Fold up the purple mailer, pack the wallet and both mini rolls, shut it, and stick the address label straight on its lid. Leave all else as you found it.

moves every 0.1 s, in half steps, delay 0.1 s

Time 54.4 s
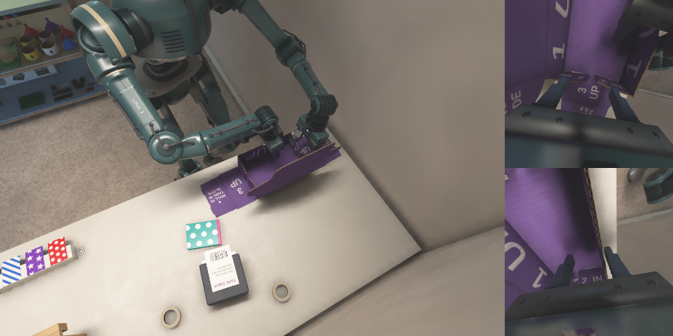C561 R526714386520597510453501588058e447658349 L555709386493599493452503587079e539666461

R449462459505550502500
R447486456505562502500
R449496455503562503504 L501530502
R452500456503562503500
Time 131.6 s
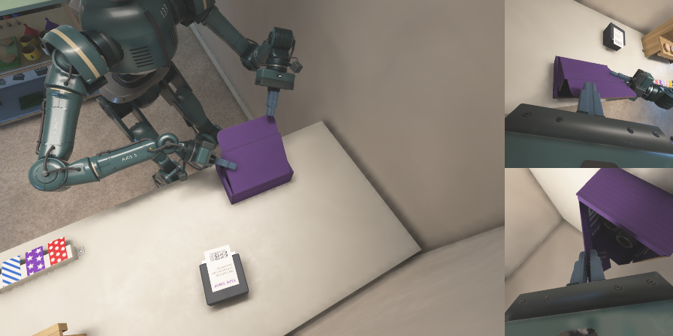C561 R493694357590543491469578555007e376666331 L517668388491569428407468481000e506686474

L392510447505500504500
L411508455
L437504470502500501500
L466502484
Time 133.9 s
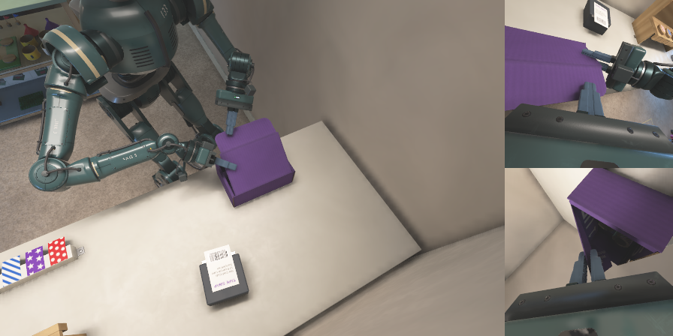C561 R493695356590543490469578554008e376666331 L488684380487566426406469489000e493699476

L509550486487500494500
L508550484486498493500
L508550484486498493500
R499498502 L511540477487500494500
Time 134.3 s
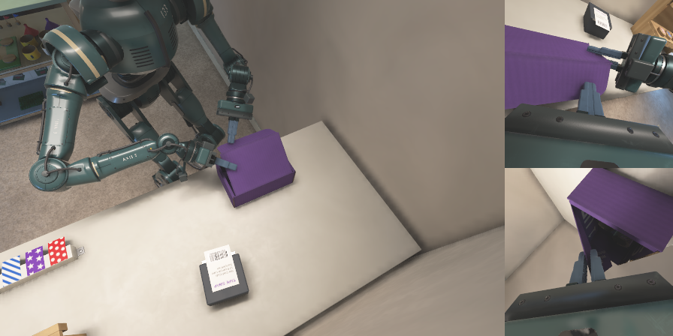C561 R493694356590542490469578554008e376666331 L489693378490558419404473492000e488704483

R499500502501500498500 L514528471489500495500
R497504505492500494500 L509524480
R495510511482500491500 L503526495
R495514515477500489500 L498524504500500500500
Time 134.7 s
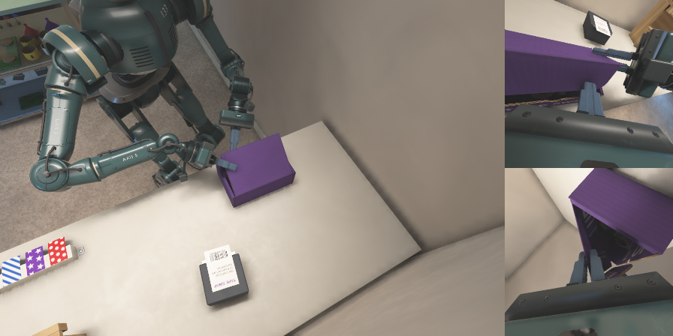C561 R493695356591541488471580552008e376667332 L491699374492552415403476494000e484707485

R495518515477498487500 L497524505
R493520514477498487500 L497522505
R494522513477498489500 L496516503
R497520512481498493500 L496502503
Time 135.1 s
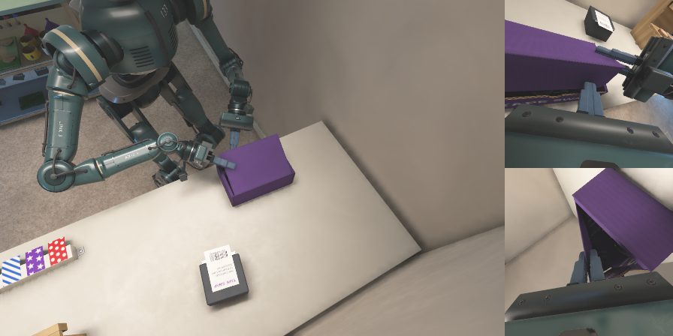C561 R492698358594530482479590537007e374674335 L491704375492552415403476494000e483708488

R498516508488498497500 L496486505e494504499
R497512505 L495478511
R496510505498500499500 L493474519499498497500
L500470533508494497500
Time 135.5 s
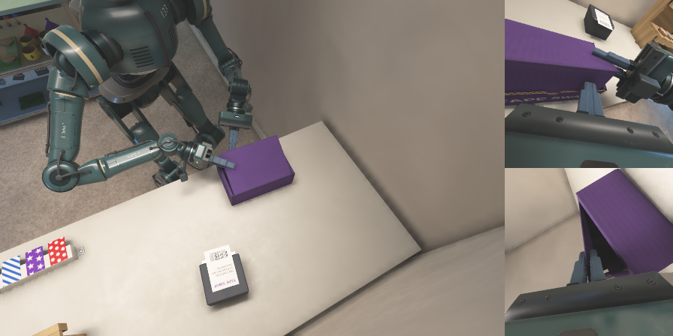C561 R492700360595524480482594528007e374678337 L490702377492552415403475494000e482708489

L511462538514490498500
L522460519520488496500
L530466497525484494500
L532470484529482494500
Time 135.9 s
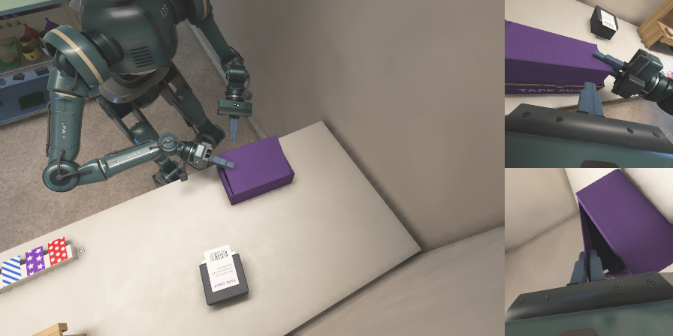C561 R492700360595523479483595527007e374678337 L492695383499559420403479486000e486706488

L534474481530482497500
L541488473529486498500
L547506461530490501500
L553526450531494508500
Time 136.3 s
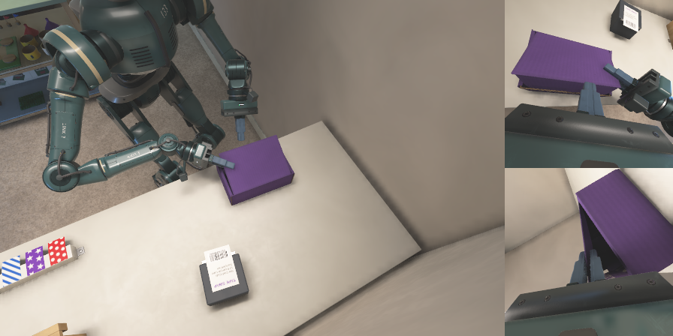C561 R492700360595524479483595528007e374679337 L499690379510575435406486470000e493698472

L549538448530498512500
L533542463523500511500
L516540481516502508500
L504526495509500504500
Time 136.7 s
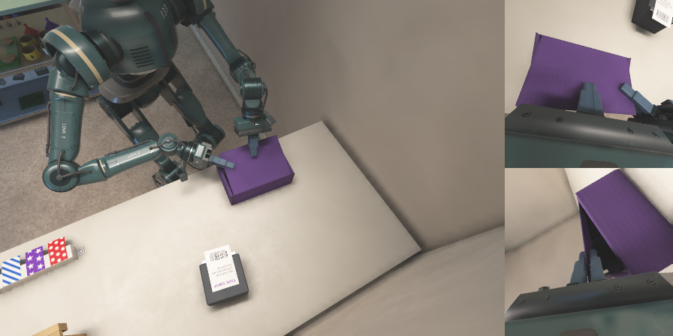C561 R492700360595524479482594528007e374679337 L509697369506588453407487465000e496687459

L501518503504500502500
L500514504
hold
R503494499498500499511
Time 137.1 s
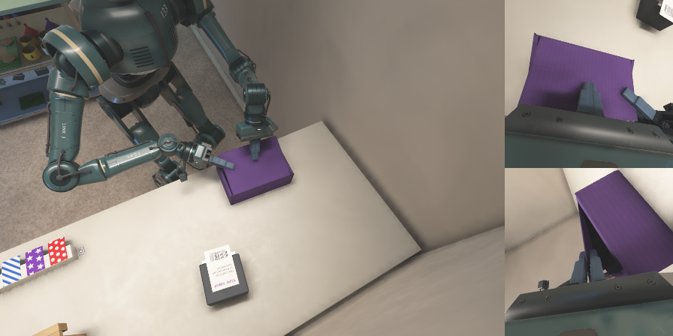C561 R491701360595524479482594528007e373679338 L510699368504589455407487465000e496686458

hold
R501496498 L498512504
hold
hold
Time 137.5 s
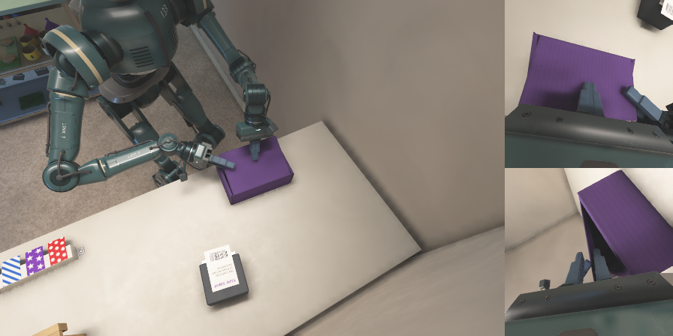C561 R492701360595524479482595527019e374678337 L510699369504589455407487465000e496686458

R493500497
R484500492
R470500484
R457500478500500500503
R448498475 L501506503
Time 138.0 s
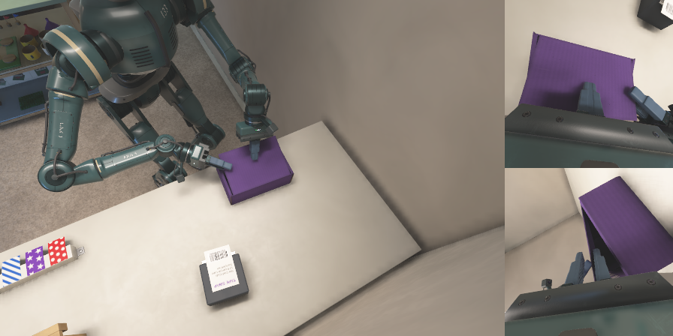C561 R488701358595524479482595527019e370677337 L510699369504589455407486465000e496686458

R444496473501500498507
R443498475
R448498475
R467498485
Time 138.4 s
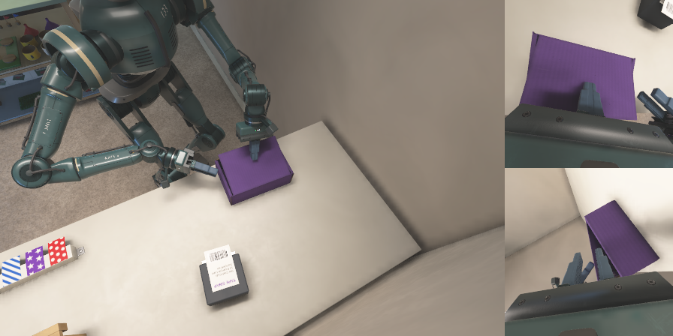C561 R477700353595524480482595527026e357670337 L510700369504590456407486465000e496686458

hold
hold
hold
hold
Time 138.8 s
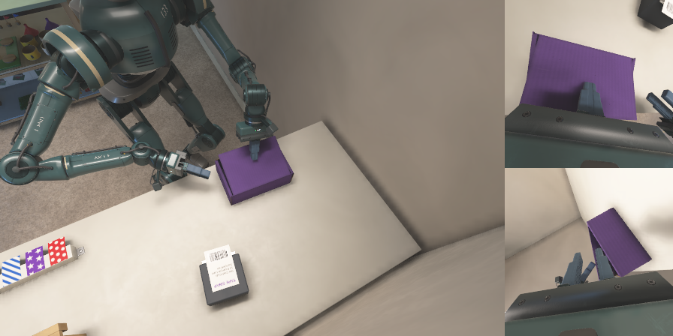C561 R472699351595524480482595527026e353667337 L510700369504590456407486465000e496687458

L501516503
L499528506500502500500
L499536506
L498534504
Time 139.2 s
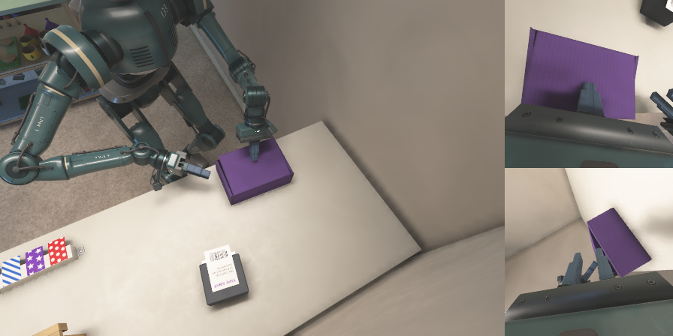C561 R472700351595524480482595527026e353667337 L509703369503590456407486465000e496688459

L499530502
L500524500
L500516500
L500510500
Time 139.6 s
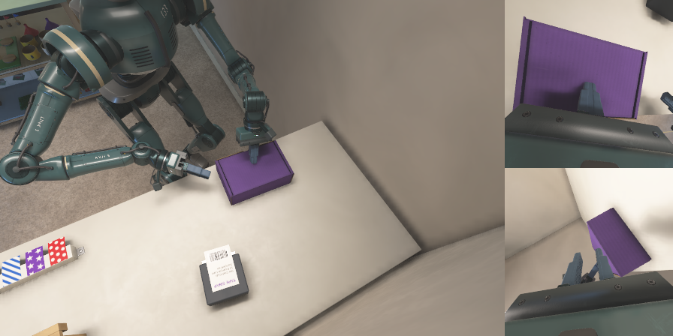C561 R473700351595524480482595527026e353667337 L509708370503590456407487466000e495690461

L500508500
R500502500
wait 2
R502500444498520513500 L500474500
R501500390496540522503e525474481 L505442498501502498510
